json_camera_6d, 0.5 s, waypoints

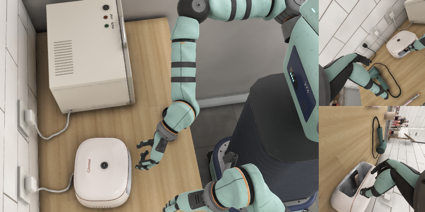R -60 150 1190, -74 24 62, -4 92 -40, 33, tips 13 8 104, 12 70 105, 5 36 62. L 66 236 934, 0 45 90, 99 -14 7, 81, tips 13 10 103, 18 -89 104, 3 -90 105. Camera 2082, 0 -45 -89
{"right": {"position": [-0.060, 0.150, 1.190], "rotation": [0.667, 0.321, 0.672, -0.039, 0.916, -0.399], "gripper": 0.033, "thumb": [0.013, 0.008, 0.104], "index": [0.012, 0.070, 0.105], "middle": [0.005, 0.036, 0.062]}, "left": {"position": [0.066, 0.236, 0.934], "rotation": [-0.156, -0.884, 0.441, 0.988, -0.140, 0.069], "gripper": 0.081, "thumb": [0.013, 0.010, 0.103], "index": [0.018, -0.089, 0.104], "middle": [0.003, -0.090, 0.105]}}

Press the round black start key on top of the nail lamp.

{"right": {"position": [-0.095, 0.133, 1.162], "rotation": [0.664, 0.327, 0.672, -0.095, 0.929, -0.359], "gripper": 0.033, "thumb": [0.013, 0.008, 0.104], "index": [0.012, 0.070, 0.105], "middle": [0.005, 0.036, 0.062]}, "left": {"position": [0.066, 0.236, 0.933], "rotation": [-0.157, -0.883, 0.442, 0.988, -0.140, 0.070], "gripper": 0.081, "thumb": [0.013, 0.010, 0.103], "index": [0.018, -0.089, 0.104], "middle": [0.003, -0.090, 0.105]}}
